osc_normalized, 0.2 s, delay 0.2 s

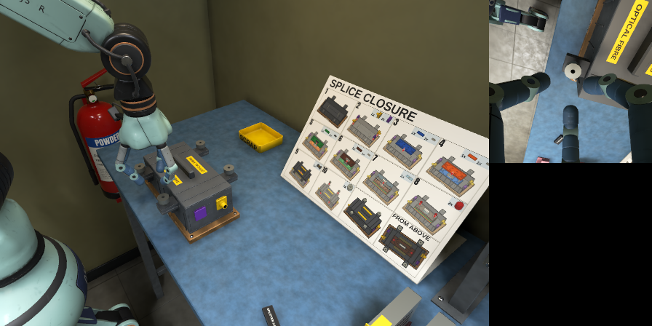R 264 -76 173, 0 1 -100, 98 -21 0, 37, tips 0 -32 145, 20 12 144, -20 12 144. Base. Camera 121 -600 581, 46 66 -60, 81 -59 -2

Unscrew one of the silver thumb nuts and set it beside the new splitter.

[-0.001, 0.003, -0.011, 0.000, 0.000, -0.252, 0.35, 0.000, 0.000, 0.000, 0.000, 0.000, 0.000, 0.000, 0.000, 0.000, 0.000, 0.000, 0.000]
